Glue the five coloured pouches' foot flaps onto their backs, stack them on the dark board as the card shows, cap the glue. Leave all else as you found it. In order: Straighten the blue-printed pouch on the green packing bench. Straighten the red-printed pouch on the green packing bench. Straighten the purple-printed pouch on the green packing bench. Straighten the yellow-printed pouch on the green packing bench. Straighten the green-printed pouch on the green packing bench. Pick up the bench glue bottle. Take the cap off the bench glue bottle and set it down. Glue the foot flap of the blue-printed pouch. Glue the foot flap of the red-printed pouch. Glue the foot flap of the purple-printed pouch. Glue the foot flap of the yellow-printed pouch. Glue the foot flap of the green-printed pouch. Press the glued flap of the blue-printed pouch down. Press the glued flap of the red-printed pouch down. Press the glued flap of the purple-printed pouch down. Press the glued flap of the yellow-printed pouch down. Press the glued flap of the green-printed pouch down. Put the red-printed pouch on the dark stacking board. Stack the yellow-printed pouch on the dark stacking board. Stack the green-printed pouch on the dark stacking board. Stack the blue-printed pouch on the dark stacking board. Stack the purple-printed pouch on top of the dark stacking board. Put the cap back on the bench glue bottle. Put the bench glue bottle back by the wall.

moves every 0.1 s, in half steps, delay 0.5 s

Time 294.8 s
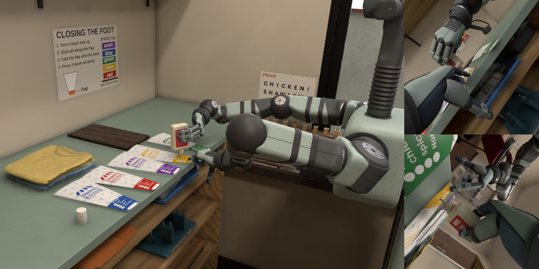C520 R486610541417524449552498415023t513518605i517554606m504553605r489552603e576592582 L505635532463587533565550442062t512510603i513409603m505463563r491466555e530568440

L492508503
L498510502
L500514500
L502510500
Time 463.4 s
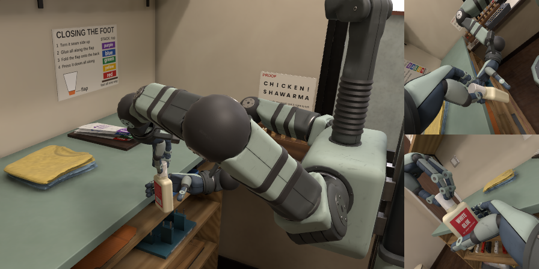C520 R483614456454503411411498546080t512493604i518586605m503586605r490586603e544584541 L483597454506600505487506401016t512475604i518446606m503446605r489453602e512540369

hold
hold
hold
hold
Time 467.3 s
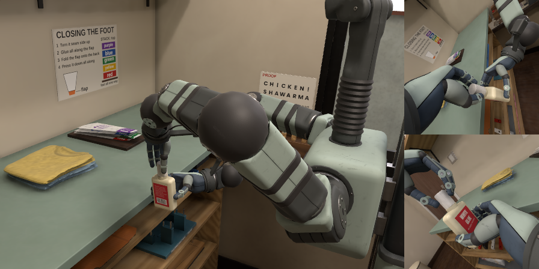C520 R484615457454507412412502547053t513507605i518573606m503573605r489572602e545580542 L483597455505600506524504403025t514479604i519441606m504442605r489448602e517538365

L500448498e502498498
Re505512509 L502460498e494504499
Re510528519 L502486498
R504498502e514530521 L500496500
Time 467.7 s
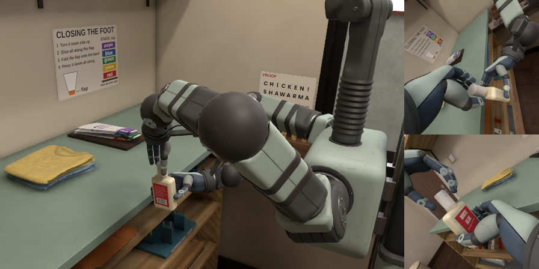C520 R484615457454507412411502547053t513507605i518573606m503573605r489572602e545580542 L483597455505600506524504403039t513486604i518435606m503435605r489435602e517538365

R515496534510492503500e538496542 L500476500e498500504
R529492573522484504500e572456565 L502450498e500494504
R537488596528480507500 L504454500e499492506
R539492598530478507500 L504480500
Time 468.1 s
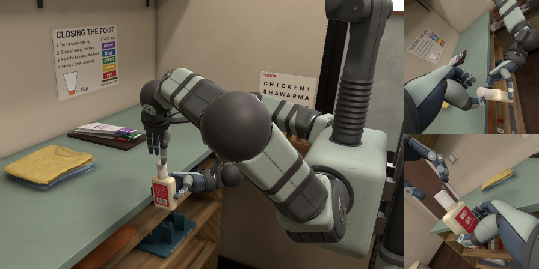C520 R484615456454507412411502547053t513507605i518573606m503573605r489572602e546581543 L483589454505600506524504403040t513487604i518434605m503435605r489434602e517538364

R535492598530478507500
R535490598530478507500
R535490598530478507500
R537490596530478507500
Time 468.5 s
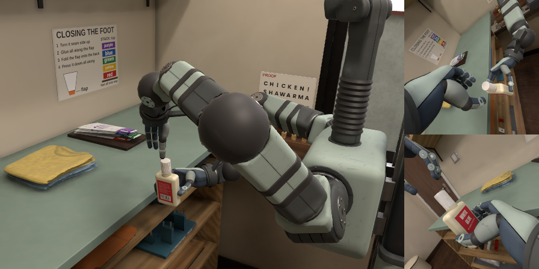C520 R487614464458514410409497542053t513507605i518572606m503573605r489572602e555581552 L482584454505600506524504403040t513487604i518434605m503435605r489434602e517537364

R535492596530478507500
R535492596531478507500
R535490594531478507500
R535490594530478507500t500515499
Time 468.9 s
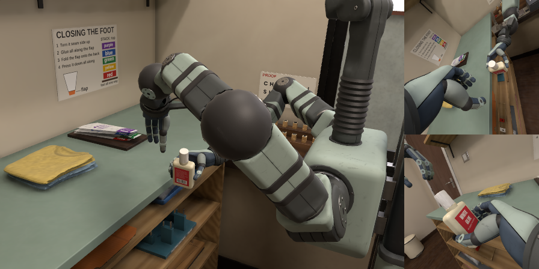C520 R495613485472532410404485525053t513507605i518572606m503573605r489572602e577570563 L482582454505600505524504403040t513487604i518434605m503435605r489434602e518537364

R535490594530478507500
R533492594531478507500
R533492594531478507500e519486494
R535490594532478505500
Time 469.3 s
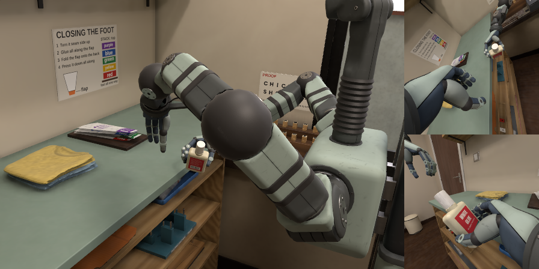C520 R503613506484550415403476505053t513507605i518572606m503573605r489572602e595566566 L482582454505600505524504403040t513487604i518434605m503435605r489434602e518537364

R535490594530480505500
R535490594531478507500
R536492592531478507500
R534492592531478507500
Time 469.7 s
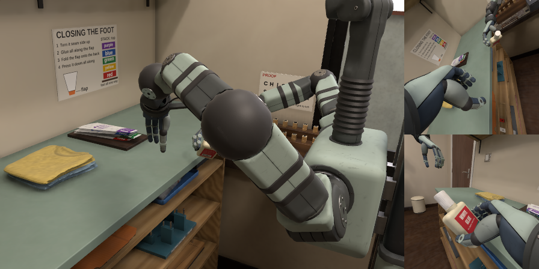C520 R511612527493567426405472484053t512506605i518572606m503573605r489572602e605564565 L482582454505600505524504403040t513487604i518434605m503435605r489434602e518537364

R534492592531478507500
R536492592531478507500
R536492590531478507500
R536492590531478507500
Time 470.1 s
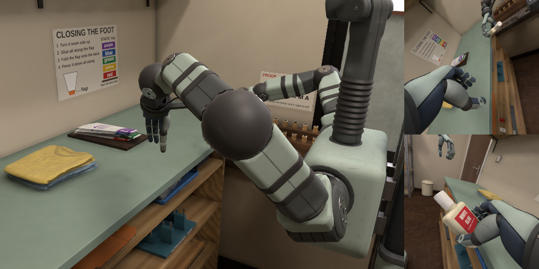C520 R519611549500582443411474463053t512506605i518572606m503573605r489572602e606560563 L482582454505600505524504403040t513487604i518434605m503435605r489434602e518537365

R536492592531478507500
R536492590531480507500
R538494590532480505500
R536492586530480505500
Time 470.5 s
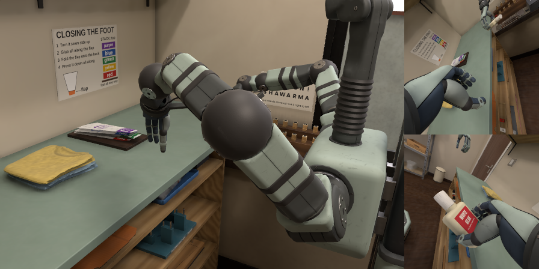C520 R527610570503593463419480444053t512506605i518572606m503573605r489572602e602555561 L482582454505600505524504403040t513487604i518434605m503435605r489434602e518537365

R523494558520486504500
R510496521508494501500
R502496498504498500500
R501496494
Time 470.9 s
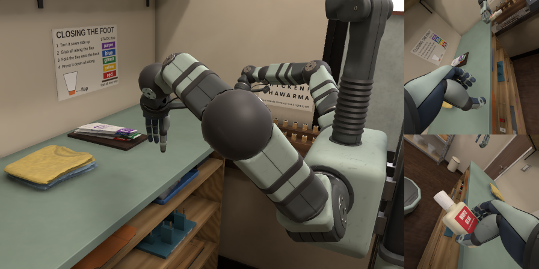C520 R535609591501599485430490429053t512506605i518572606m503573605r489572602e597556562 L482582454505600505524504403040t513487604i518434605m503435605r489434602e518537365

hold
hold
hold
R498496496
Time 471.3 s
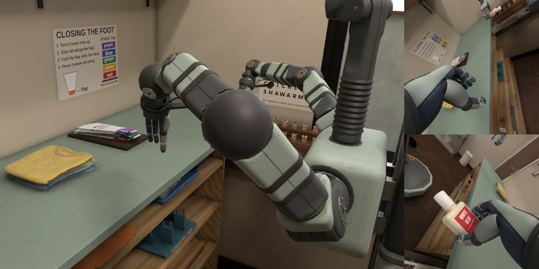C520 R540609604500600499438499421053t512506605i518572606m503573605r489572602e592562564 L482582454505600505524504403040t513487604i518434605m503435605r489434602e518537364

R499496494 L501500494
hold
L500500496
hold
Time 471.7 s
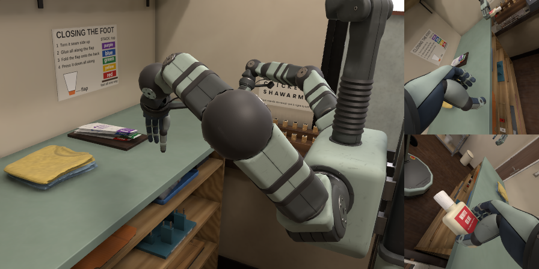C520 R540609604500600500438500421053t512506605i518572606m503573605r489572602e592561563 L482582454505600505524504403040t513487604i518434605m503435605r489434602e518537364

hold
B501498502
B503492508
B506482518
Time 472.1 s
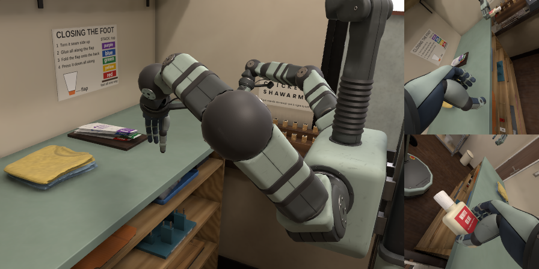C520 R539608604500600500438500421053t512506605i518572606m503573605r489572602e592561563 L482582454505600505524504403040t513487604i518434605m503435605r489434602e518537364

B509472529
B513462539
Rt502515499i499492500 B516454547
B519448554
B522443560
B523440563
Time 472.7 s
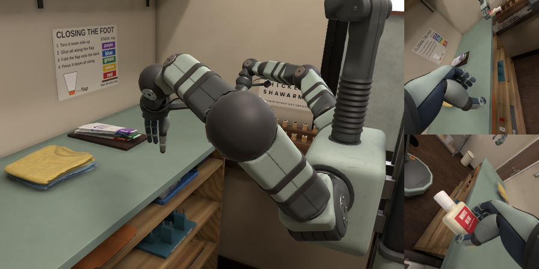C520 R535608605500600501440500420053t512506605i518572606m503573605r489572602e589561567 L482582454505600506526504404040t513487604i518434605m503435605r489434602e520537366

B523439564
B523440563
Rt499515498i500491499 B522442561
B520447556
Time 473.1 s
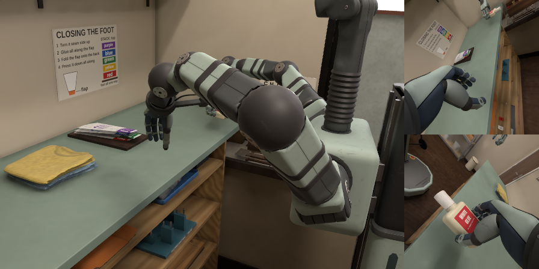C520 R514608616500600500452500412053t513506605i517573606m503573605r489572602e573561585 L482582459504600506539504408040t513487604i518434605m503435605r489434602e532537377

R503494494500500500500 B517453550
B514461541
B511469532
B507479522
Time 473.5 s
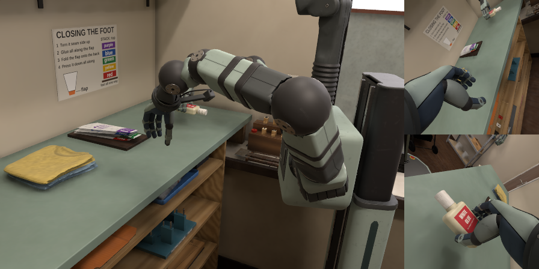C520 R482609626500600500470500405053t514506605i517573606m503572605r489572602e546561606 L481582465503600507556504417040t513487604i518434605m503435605r489434602e546537394

B503489511
hold
hold
hold
